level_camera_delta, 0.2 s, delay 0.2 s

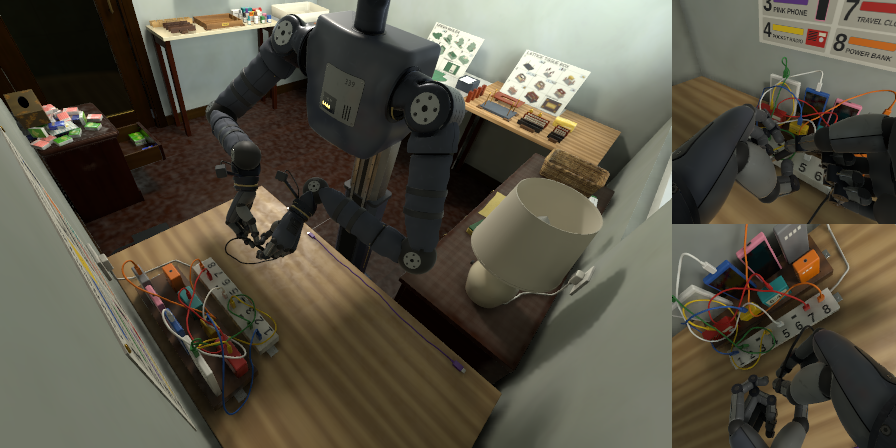R -139 659 543, 58 56 -60, -73 68 -7, 0, tips 15 39 124, 16 55 126, 7 45 62, -10 43 55, -22 42 50. L -126 682 533, -68 73 -11, -3 13 99, 13, tips 18 -27 106, 18 -66 107, 7 -43 69, -10 -42 61, -22 -40 54. Base. Camera 856, 9 72 69, 99 -12 0

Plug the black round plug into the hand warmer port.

R499499501t501511496i502488496m500500500r500500500l500500500 L502501500500500500499t500500499i499500500m500499505r500500504l501501505 B500500500
